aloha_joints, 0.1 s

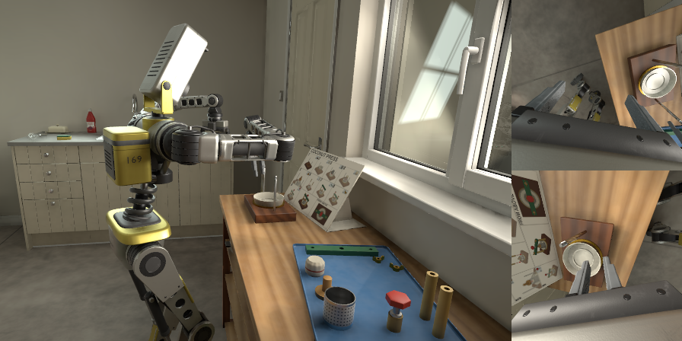R joints 86 16 -80 95 78 -100 -11, 451 -18 206, 15 -3 -99, -99 4 -15, 24. L joints 118 59 -103 113 108 -95 89, 388 252 280, 0 0 -100, 59 -81 0, 110. Torso joints 425. Base. Camera -327 -1094 546, 56 79 -24, 82 -57 3
[2.067, 1.036, -1.793, 1.974, 1.879, -1.663, 1.555, 1.00, 1.509, 0.277, -1.388, 1.650, 1.364, -1.739, -0.191, 0.22, 0.425, 0.000, 0.000, 0.000]

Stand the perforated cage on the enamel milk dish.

[2.078, 1.033, -1.804, 1.972, 1.883, -1.659, 1.551, 1.00, 1.584, 0.446, -1.415, 1.830, 1.514, -1.763, -0.072, 0.22, 0.425, 0.000, 0.000, 0.000]
